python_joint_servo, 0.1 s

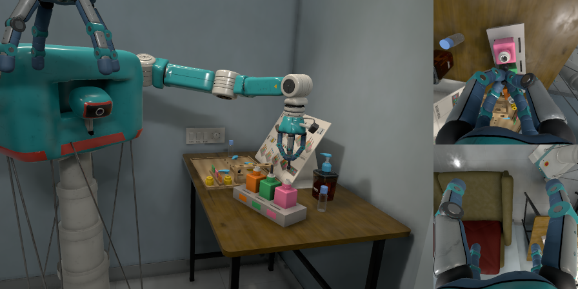R joints 110 63 -83 71 -68 106 123, 513 -319 1216, 0 0 -100, 0 100 0, 126, tips 0 -73 123, 72 0 123, 0 72 123, -72 0 123. L joints 73 41 -52 50 -106 95 -56, 611 322 953, 0 0 -100, 24 -97 0, 3, tips 0 6 124, 8 0 123, 0 -11 124, -8 0 124. Torso joints 459. Base. Camera 895 -562 1222, -51 82 -26, 84 53 3
right.servo_j([1.927, 1.107, -1.441, 1.240, -1.185, 1.846, 2.146])
right.gripper.move(0.126)
right.move_thumb(0.000, -0.073, 0.123)
right.move_index(0.072, 0.000, 0.123)
right.move_middle(0.000, 0.072, 0.123)
right.move_ring(-0.072, 0.000, 0.123)
left.servo_j([1.277, 0.710, -0.912, 0.874, -1.848, 1.662, -0.974])
left.gripper.move(0.003)
left.move_thumb(0.000, 0.006, 0.124)
left.move_index(0.008, 0.000, 0.123)
left.move_middle(0.000, -0.011, 0.124)
left.move_ring(-0.008, 0.000, 0.124)
torso.move(0.459)
base.move(0.000, 0.000, 0.000)

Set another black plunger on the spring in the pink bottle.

right.servo_j([1.926, 1.108, -1.441, 1.239, -1.185, 1.846, 2.144])
left.servo_j([1.306, 0.676, -0.946, 0.814, -1.869, 1.687, -0.988])
left.gripper.move(0.000)
left.move_thumb(-0.001, -0.002, 0.120)
left.move_index(0.000, 0.000, 0.119)
left.move_middle(-0.002, 0.001, 0.118)
left.move_ring(0.004, 0.000, 0.117)
